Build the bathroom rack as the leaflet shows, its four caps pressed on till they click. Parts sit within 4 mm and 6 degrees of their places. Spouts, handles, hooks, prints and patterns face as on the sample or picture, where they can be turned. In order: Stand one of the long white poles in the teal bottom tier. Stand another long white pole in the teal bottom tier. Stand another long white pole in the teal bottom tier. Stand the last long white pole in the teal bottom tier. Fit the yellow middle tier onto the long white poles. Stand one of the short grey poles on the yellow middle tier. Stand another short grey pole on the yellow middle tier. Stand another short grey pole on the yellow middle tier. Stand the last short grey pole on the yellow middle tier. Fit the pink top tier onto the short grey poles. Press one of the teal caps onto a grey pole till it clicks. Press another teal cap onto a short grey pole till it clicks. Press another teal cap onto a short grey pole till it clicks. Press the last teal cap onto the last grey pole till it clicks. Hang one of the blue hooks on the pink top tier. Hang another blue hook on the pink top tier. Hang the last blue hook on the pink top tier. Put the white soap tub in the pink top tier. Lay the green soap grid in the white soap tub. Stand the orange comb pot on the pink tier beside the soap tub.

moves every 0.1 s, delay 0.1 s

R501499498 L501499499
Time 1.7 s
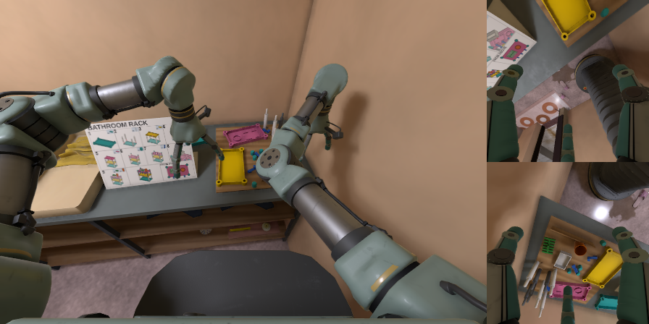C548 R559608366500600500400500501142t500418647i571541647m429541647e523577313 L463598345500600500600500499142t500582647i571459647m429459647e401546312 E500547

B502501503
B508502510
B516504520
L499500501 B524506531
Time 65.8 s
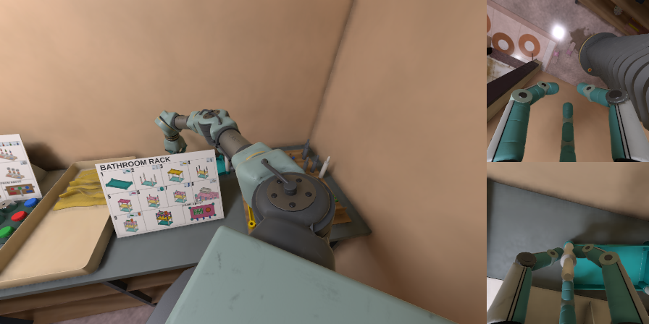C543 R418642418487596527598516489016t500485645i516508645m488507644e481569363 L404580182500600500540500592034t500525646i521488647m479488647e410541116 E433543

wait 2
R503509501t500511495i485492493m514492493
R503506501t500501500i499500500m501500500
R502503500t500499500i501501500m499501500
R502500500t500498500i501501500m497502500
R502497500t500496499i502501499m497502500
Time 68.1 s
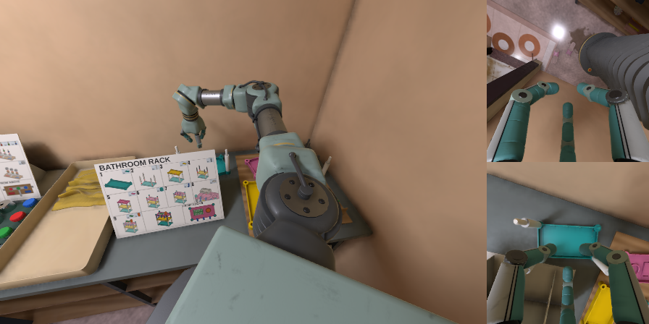C543 R450618414493596526600508495042t500471647i525515646m475514647e519552370 L404579181500600500540500592034t500525646i521488647m479488647e411541114 E433543

R573497493500497495500
R573497493500497495500
R573496493500497495500
R573496493500496495500
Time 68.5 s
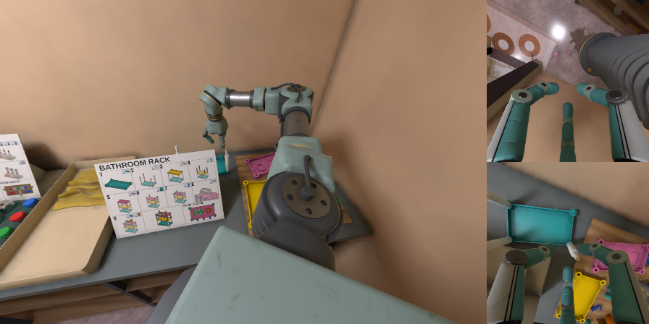C543 R480617411498596527600502500042t500471647i525515646m475514647e548554365 L404579181500600500540500592034t500525646i521488647m479488647e411541114 E433543

R573496493500497495500e553511476
R573497493500497494500
R572497493500497495500
R572497493500496495500
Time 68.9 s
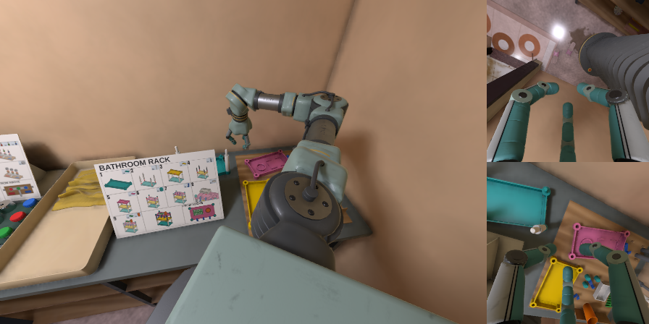C543 R502616409502596527600497503042t500471647i525515646m475514647e562557359 L404579181500600500540500592034t500525646i521488647m479488647e411541114 E433543

R573496493500497495500e545502467
R573496493500497494500e541502466
R573496493500497494500e538501465
R572496493500496495500e535499464
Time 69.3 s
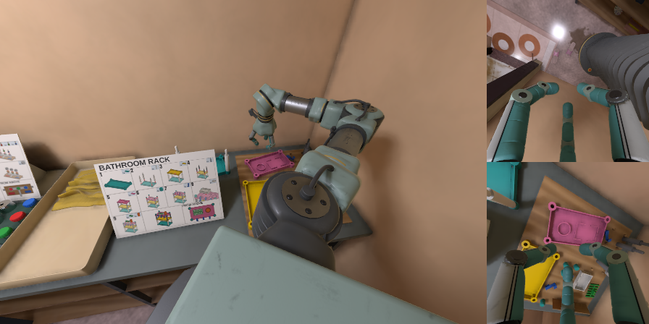C543 R528615407507596527599490507042t500471647i525515646m475514647e579558347 L404579181500600500540500592034t500525646i521488647m479488647e411541114 E433543

R572497493500496495500e534496462
R573497493501497495500e531495462
R573498493501497495500e526495465
R573498493501497495500e523497466
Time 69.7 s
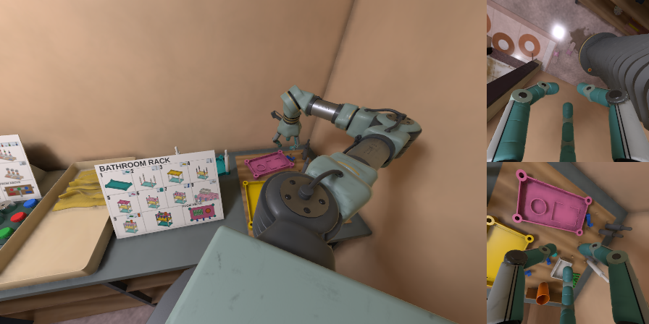C543 R554615404512596527598484512042t500471647i525515646m475514647e591558333 L403580181500600500540500592034t500525646i521488647m479488647e410541114 E433543

R572498494500496495500e520497467
R571501493500497495500e517498470
R568502494500497495500e514498473
R562504494501497495500e511500478
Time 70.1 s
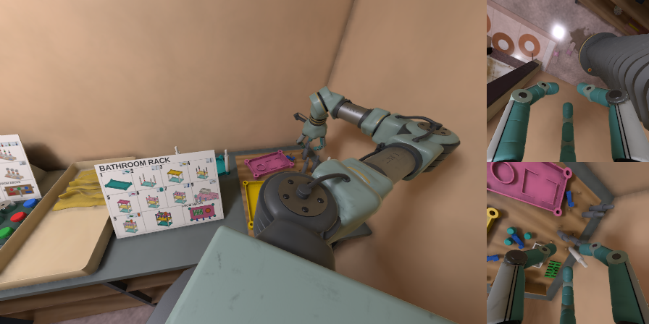C543 R579615402516595528596479516042t500471647i525515646m475514647e598557321 L403580181500600500540500592034t500525646i521488647m479488647e410541115 E433543

R554505494501497496500e508504483
R542509495500498497500
R529512496500499498500
R516515498
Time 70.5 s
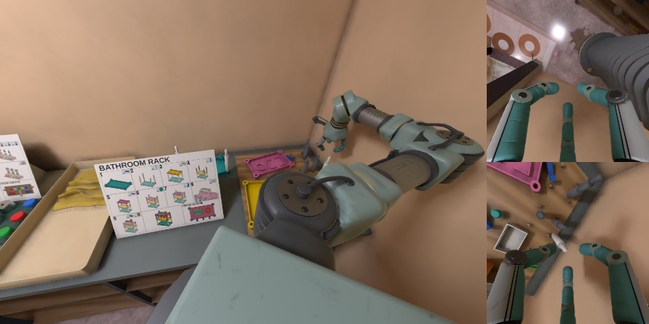C543 R599617400520594529595474519042t500471647i525515646m475514647e601558314 L403579181500600500540500592034t500525646i521488647m479488647e410541115 E433543

R507515499
R501510500
R500505499
hold
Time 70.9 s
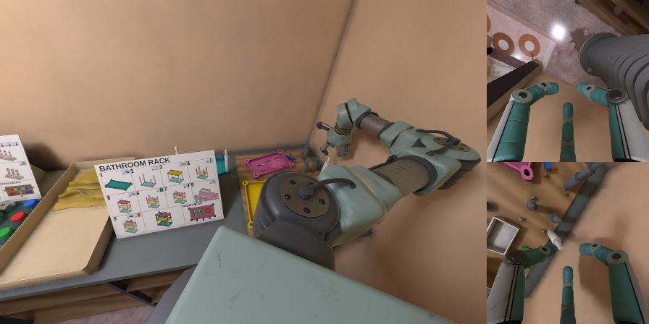C543 R604623400521593529594473520042t500471647i525515646m475514647e601561314 L403580181500600500540500592034t500525646i521488647m479488647e410541115 E433543

hold
R500504499
R500510499
R500521499e498516501
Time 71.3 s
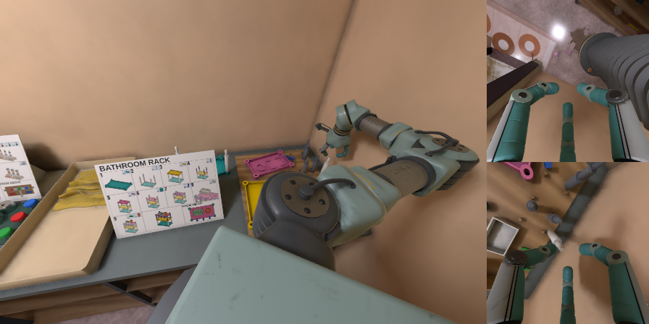C543 R603624400521593529594473520042t500471647i525515646m475514647e601561314 L403580181500600500540500592034t500525646i521488647m479488647e410541115 E433543

R500529499e498516500
R500535499501500500500e498513501
R500535499e497509505
R500531499e497505505
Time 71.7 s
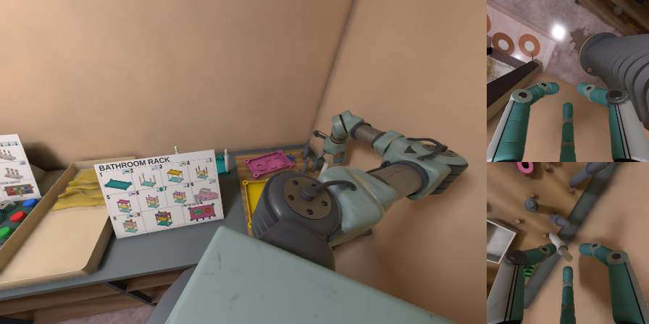C543 R603635400521593529594473520042t500471647i525515646m475514647e601566314 L403579181500600500540500592034t500525646i521488647m479488647e410541115 E433543

R500525499
R501519498
R501513498
R501507499
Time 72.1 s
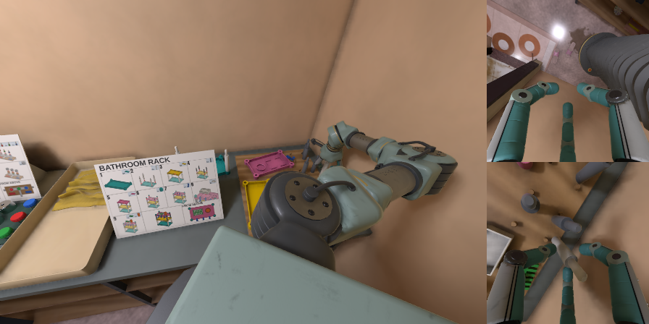C543 R603644400521593530594473520042t500471647i525515646m475514647e600568315 L403579181500600500540500592034t500525646i521488647m479488647e410541115 E433543

hold
hold
hold
Rt500504500i497498500m504498500
Rt500505500i496498500
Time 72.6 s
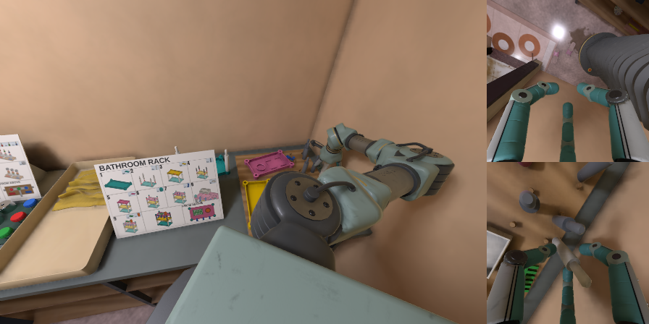C543 R603645400521593530594473520042t500471647i525515646m475514647e599570316 L403579181500600500540500592034t500525646i521488647m479488647e410541115 E433543

Rt500505500i496498500m504498500
Rt500505500i496498500m504497500
Rt500505500i496497500m504497500
Rt500505500i496497500m504497500
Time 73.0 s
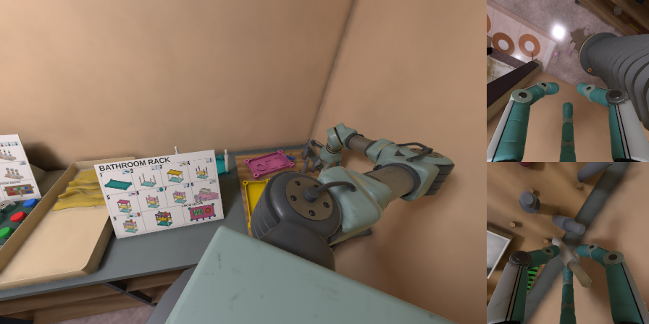C543 R603645400521593530594473520030t500478647i520512647m480512647e599570316 L403579181500600500540500592034t500525646i521488647m479488647e410541115 E433543

Rt500505500i496497500m505498500
Rt500505500i496498500m505498500
Rt500505500i496498500m505498500
Rt500502499i497499499m503498499
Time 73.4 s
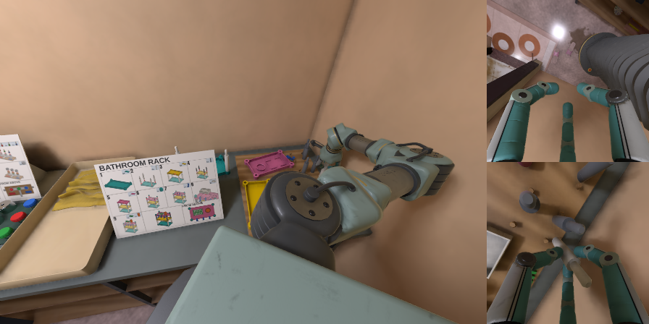C543 R603645400521593530594473520021t500483647i517510647m484510647e599570316 L403579181500600500540500592034t500525646i521488647m479488647e410541115 E433543

Rt500506497i491495495m509494495
Rt500511494i485491491m515491491
R500498499t500513494i484491491m516490490
R500492499t500512494
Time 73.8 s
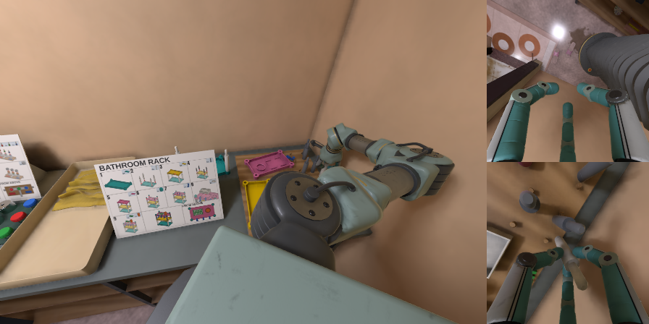C543 R603645400521593530594473520017t500484646i515508646m485509646e599570316 L403579181500600500540500592034t500525646i521488647m479488647e410541115 E433543

R500483498
R495471498
R488461497e504477499
R473456495e503474500
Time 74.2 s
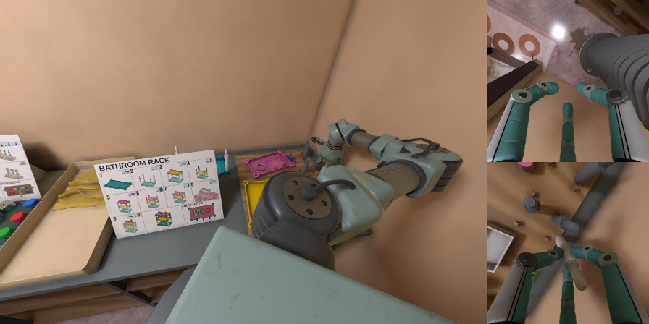C543 R602639400521593530594473520017t500484646i515508646m485508646e600566315 L403579181500600500540500592034t500525646i521488647m479488647e410541115 E433543

R461456492e502472501
R456460491e499473506
R458465492e498478507
R465468494500498500500e497481506
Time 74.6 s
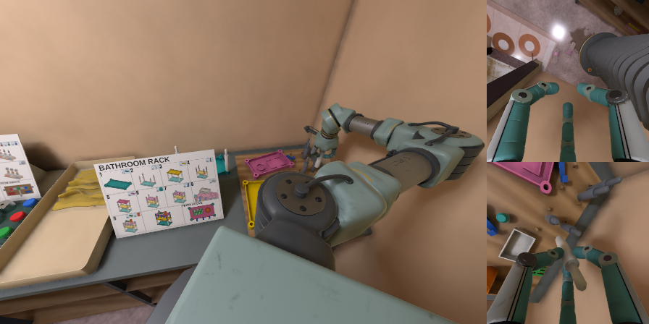C543 R589624398521593530594472520017t500484646i515508646m485508646e601556315 L403579181500600500540500592034t500525646i521488647m479488647e410541115 E433543

R471470497500494500500e497483506
R467474502500490500500e494485511
R458476508500487500500e489487520
R447484514500485500500e484493529
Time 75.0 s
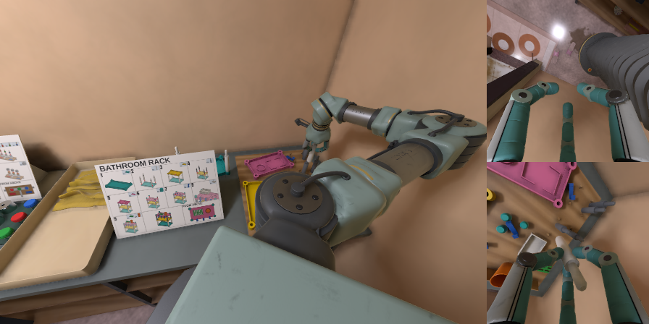C543 R577615398519593532592472527017t500484646i515508646m485508646e600550317 L403580181500600500540500592034t500525646i521488647m479488647e410541115 E433543

R440490518500484500500e481497533
R437497520500483500500t500512494i485493493e477500537
R437501521500483500500e473502539
R438504522500483501500e471506539
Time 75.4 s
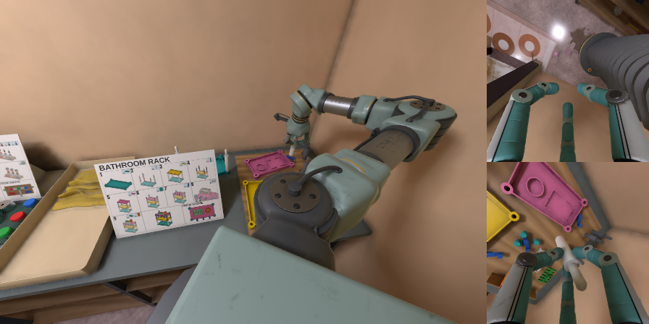C543 R556611404513593534585472545017t500484646i515508646m485508646e594548329 L403579181500600500540500592034t500525646i521488647m479488647e410541115 E433543

R438506522500483501500e468508539
R438507522500483501500e465506538
R439509522500483500500e461506538
R439510522500483500500e461509535
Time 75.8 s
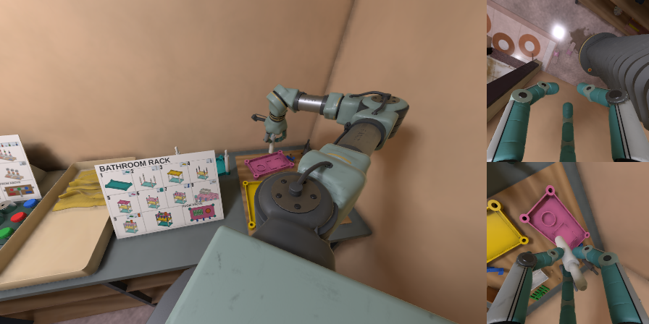C543 R533614413505593536574473561017t500484646i515508646m485508646e583550342 L403580181500600500540500592034t500525646i521488647m479488647e410541114 E433543

R438509522501483500500
R438509522501483501500
R439510522501483501500
R440511522500483500500
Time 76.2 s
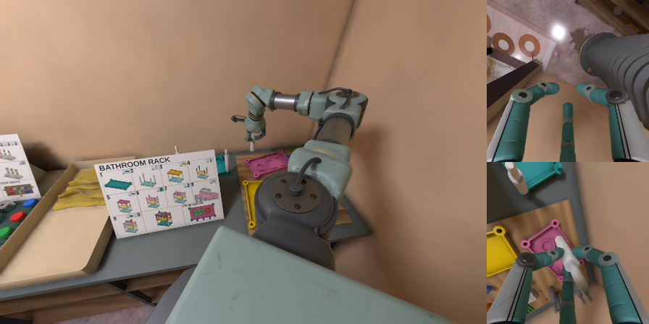C543 R511618422497593536559473576017t500484646i515508646m485508646e569552355 L404579181500600500540500592034t500525646i521488647m479488647e411541114 E433543

R439511522500483500500
R439512522500483500500
R440513522501483501500
R445515520501484501500
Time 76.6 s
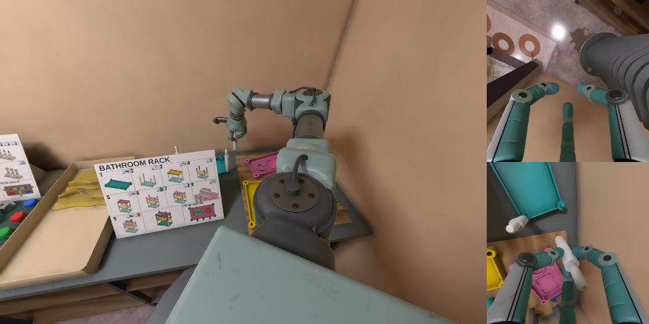C543 R489623430490593534542473586017t500484646i515508646m485508646e550555364 L404579181500600500540500592034t500525646i521488647m479488647e411541114 E433543

R452515517501486500500
R463516513501488500500
R474517509501491500500
R487516504
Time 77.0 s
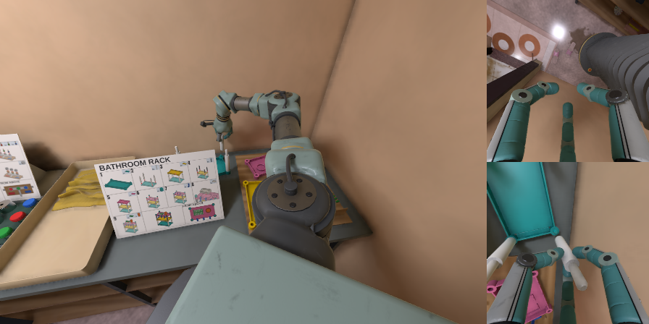C543 R472629436484593532527473592017t500484646i515508646m485508646e533558369 L404579181500600500540500592034t500525646i521488647m479488647e411541114 E433543

R495514501
R500510499500499501500
R501506498
R501502498
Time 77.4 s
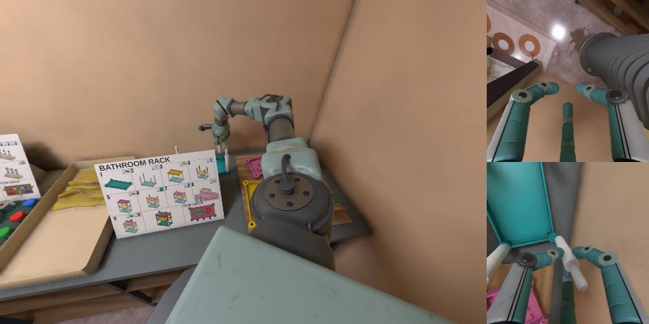C543 R470635438483593532524473593017t500484646i515508646m485508646e527561369 L404579181500600500540500592034t500525646i521488647m479488647e411541114 E433543

R501500499
hold
hold
hold
R501500499499500498500t500515492i483492491m519488488
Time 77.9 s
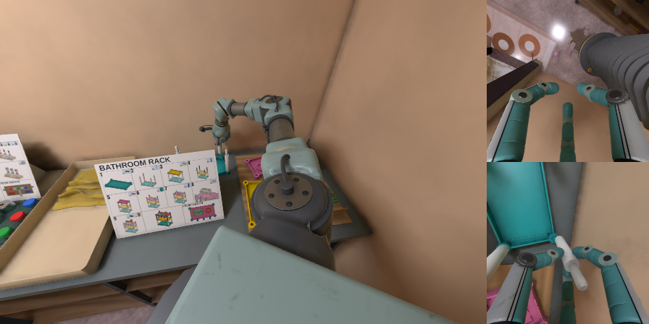C543 R470636438482593532524473593017t500484646i515508646m485508646e527562369 L404579181500600500540500592034t500525646i521488647m479488647e411541114 E433543

R501501499496500496500t500521488i475487484m526484481
R500502499494500495500t500522487i474487483m527484480
R499503499494500496500m527484479
R499504499496500497500
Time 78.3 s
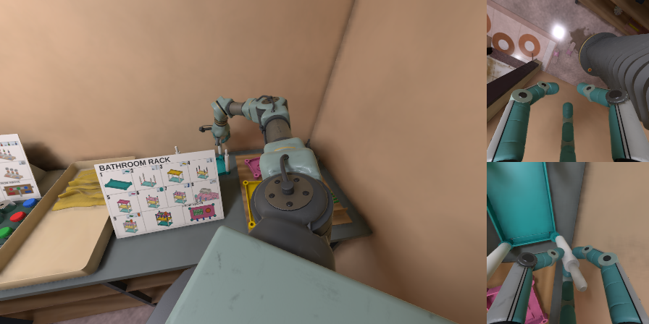C543 R470637438486595528523476594016t500485646i514508646m485508646e523562370 L404579181500600500540500592034t500525646i521488647m479488647e411541114 E433543

R500507498
R501509498
R502511499
R502512499
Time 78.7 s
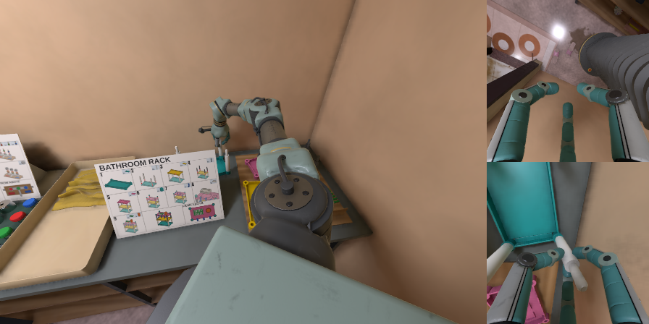C543 R470639438488596524522479595016t500486645i514508646m486508646e520564370 L404579181500600500540500592034t500525646i521488647m479488647e411541114 E433543

R502516499e490507500
R501518500e490506499
R501519501t500519489m526483481
Ri474485482m526482481
